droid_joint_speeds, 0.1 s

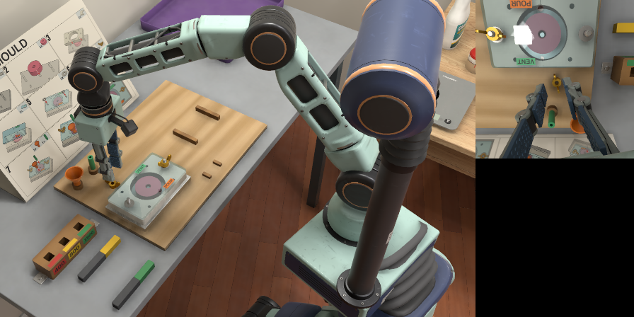R joints -20 33 22 79 -13 70 16, 484 317 81, -1 -1 -100, -47 88 0, 30. Torso joints 235. Base. Camera -339 754 1124, 46 -47 -75, -71 -71 1

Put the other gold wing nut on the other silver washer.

[-0.01, 0.07, -0.01, -0.04, -0.02, -0.02, 0.00, 0.78, -0.001, 0.000, 0.000, 0.00]
